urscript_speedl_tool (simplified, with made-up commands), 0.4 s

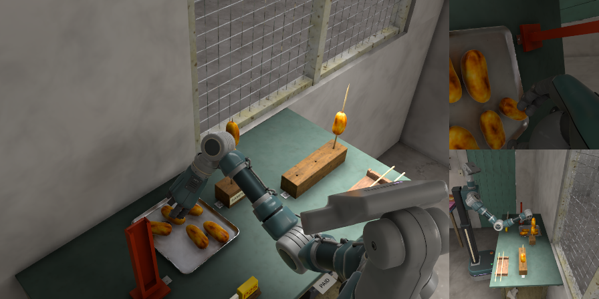R -121 982 870, -39 84 37, -39 21 -90, 41, tips 15 19 124, 23 74 125, 6 74 125, -10 40 66, -21 39 60. Base. Camera 1930, 0 67 74, 100 0 0

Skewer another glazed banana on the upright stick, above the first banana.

speedl(in_tool([-0.072, 0.108, 0.084, -0.37, 0.21, -0.42]), a=5)
rq_move(145)
set_thumb([0.000, 0.000, 0.000])
set_index([0.000, 0.000, 0.000])
set_middle([0.000, 0.000, 0.000])
set_ring([0.000, 0.000, 0.000])
set_little([0.000, 0.000, 0.000])
set_base([0.000, 0.000, 0.000])
